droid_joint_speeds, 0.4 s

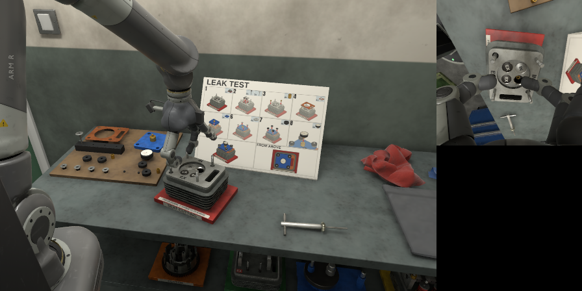R joints 16 14 -26 117 -7 59 -27, 408 -292 144, 0 0 -100, 82 -58 1, 39, tips 0 -33 158, 30 124 157, 0 30 160, -30 122 159. Torso joints 709. Base. Camera -328 -270 622, 85 -14 -52, -16 -99 0

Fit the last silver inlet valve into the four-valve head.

[-0.25, -0.21, 0.08, -0.27, -0.34, 0.55, 0.26, 0.74, 0.000, 0.000, 0.000, 0.000, 0.000, 0.000, 0.000, 0.000, 0.000, 0.000, 0.003, -0.003, 0.000, 0.000, 0.000, 0.000]
